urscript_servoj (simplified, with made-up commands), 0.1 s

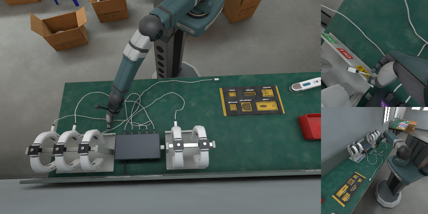R joints 97 80 55 16 138, -24 -761 59, 30 -83 -47, -50 28 -82, 8, tips 15 31 124, 16 63 126, 6 44 74. Torso joints 716. Base. Camera 361 -732 989, -21 25 -94, 82 57 -3
servoj([1.6952, 1.3927, 0.9589, 0.2709, 2.4148])
rq_move(235)
set_thumb([0.015, 0.031, 0.124])
set_index([0.016, 0.063, 0.126])
set_middle([0.006, 0.044, 0.074])
set_torso([0.716])
set_base([0.000, 0.000, 0.0000])

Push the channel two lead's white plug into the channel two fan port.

servoj([1.6929, 1.4111, 0.9267, 0.2830, 2.4176])
rq_move(232)
set_thumb([0.015, 0.030, 0.125])
set_index([0.015, 0.063, 0.125])
